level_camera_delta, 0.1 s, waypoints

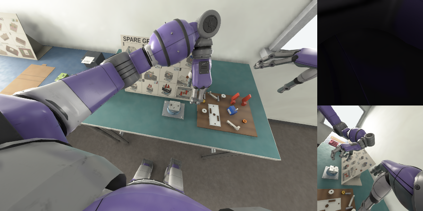R 390 279 266, -24 94 24, -67 -34 66, 96, tips 15 -12 123, 21 106 124, 4 106 125, -13 107 122. L 139 365 263, 2 100 1, -8 -1 100, 71, tips 15 -4 125, 24 -89 125, 6 -89 125, -10 -40 66. Base. Head 15 61. Camera 1402, 0 87 48, 100 0 0

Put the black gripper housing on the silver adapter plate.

R500499500500500500500t500500500i500500500m500500500r500500500 L500500500500500500499t500500500m500500500r500500499 B499475524 E500499
